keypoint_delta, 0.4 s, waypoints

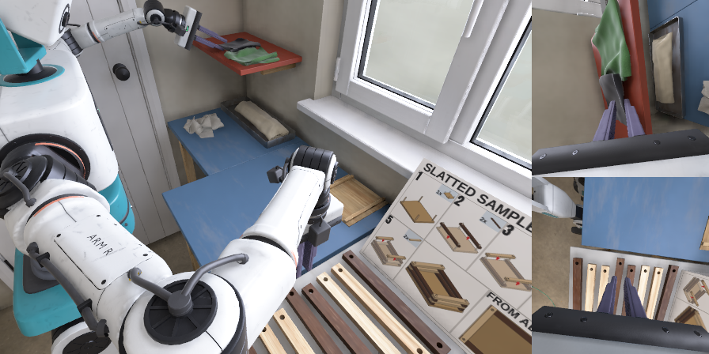R 69 541 366, 0 100 0, 85 0 53, 17. L -169 332 1204, 74 50 45, -43 87 -26, 19. Base. Camera 1452, 0 63 77, 100 1 0

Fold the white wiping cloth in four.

R500500500 L448487469494509497496511499 B500500500
